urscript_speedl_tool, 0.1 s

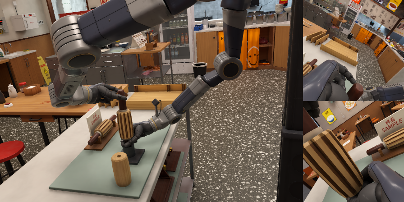R -166 500 861, -49 35 -80, -86 0 52, 0, tips 17 37 122, 18 50 123, 6 46 60, -10 44 55, -22 42 51. L -147 305 892, 89 43 16, 17 0 -98, 31, tips 16 -13 124, 16 -72 125, 6 -45 64, -10 -42 59, -22 -41 54. Base. Camera 581, -4 36 93, 99 12 0

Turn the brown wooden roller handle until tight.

speedl(in_tool([0.000, 0.000, 0.000, 0.00, 0.00, 0.00]), a=5) # right
rq_move(255) # right
set_thumb([0.000, 0.000, 0.000]) # right
set_index([0.000, 0.000, 0.000]) # right
set_middle([0.000, 0.000, 0.000]) # right
set_ring([0.000, 0.000, 0.000]) # right
set_little([0.000, 0.000, 0.000]) # right
speedl(in_tool([0.000, 0.005, -0.016, 0.00, 0.00, 0.00]), a=5) # left
rq_move(146) # left
set_thumb([-0.008, -0.024, 0.001]) # left
set_index([0.002, 0.026, 0.003]) # left
set_middle([0.000, -0.004, 0.023]) # left
set_ring([0.000, 0.000, 0.000]) # left
set_little([0.000, 0.000, 0.000]) # left
set_base([0.000, 0.000, 0.00])
